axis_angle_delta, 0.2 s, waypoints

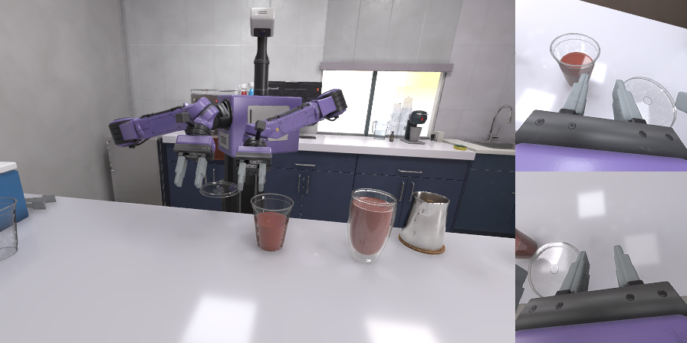R 442 -409 1053, 55 -35 -76, -53 -85 0, 40. L 523 -275 1054, 76 -46 -45, -52 -86 -1, 39. Camera 1051 -540 1259, -85 45 -28, 46 89 3

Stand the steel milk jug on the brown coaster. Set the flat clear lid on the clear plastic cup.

right position: 1.0 0.5 3.0; rotation: 0.03 0.01 1.00 0.5; gripper: 4.1
left position: 0.5 0.2 3.0; rotation: -0.33 0.32 -0.89 0.9; gripper: 4.0
